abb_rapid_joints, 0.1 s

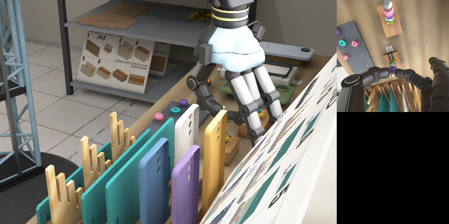R joints -15 50 -10 92 11 39 -2, 779 97 83, 0 -1 -100, 100 2 0, 9, tips 0 -19 158, 30 100 174, 0 14 160, -30 101 174. Torso joints 523. Camera 1310 -550 531, -64 61 -47, 69 72 0
MoveAbsJ [-14.9,49.8,-10.0,92.4,11.4,38.8,-2.0], vmax, fine, tool0;
g_MoveTo 9.4;
Set_thumb [0.0,-18.6,158.1];
Set_index [30.3,100.3,173.7];
Set_middle [0.0,14.1,159.8];
Set_ring [-30.3,100.5,173.9];
Set_torso [523.4];

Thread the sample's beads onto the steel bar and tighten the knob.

MoveAbsJ [-14.8,49.8,-10.0,92.4,11.3,38.8,-2.2], vmax, fine, tool0;
g_MoveTo 0.0;
Set_thumb [0.0,-15.6,156.7];
Set_index [30.3,100.0,173.9];
Set_middle [0.0,10.9,158.3];
Set_ring [-30.3,100.4,174.0];
